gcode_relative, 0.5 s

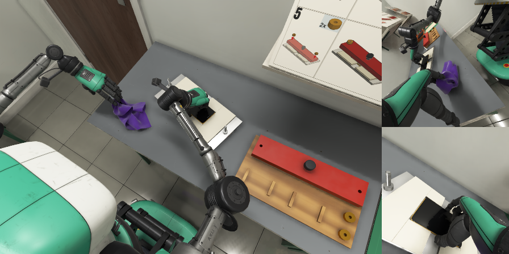R 617 42 28, 1 0 -100, 96 -26 1, 45, tips 14 6 124, 15 88 126, 6 44 69, -10 41 61, -22 40 55. L 456 368 81, 4 -1 -100, -8 100 -1, 96, tips 15 12 123, 22 -106 124, 4 -106 125, -13 -107 122, -28 -105 102. Base. Camera 250 -245 783, 33 31 -89, 52 -85 -10

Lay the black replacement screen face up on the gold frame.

T1 G91 G1 X0.0 Y0.0 Z0.0 A0.0 B0.0 C0.0 S49.2
T1 M100 (thumb) 0.8 -5.9 -0.2
T1 M100 (index) 0.2 7.3 0.4
T2 G91 G1 X0.0 Y0.0 Z0.0 A0.0 B0.0 C0.0 S95.7
